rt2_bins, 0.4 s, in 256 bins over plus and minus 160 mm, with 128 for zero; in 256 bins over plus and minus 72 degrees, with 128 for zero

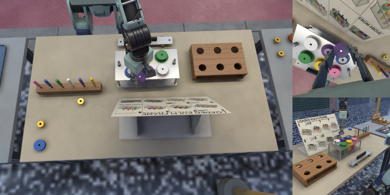R 478 203 160, 0 0 -100, 72 -69 0, 49. Base. Camera 866 207 1022, -32 2 -95, 5 100 1

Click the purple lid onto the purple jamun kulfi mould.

0 106 160 137 128 128 130 181 128 128 128
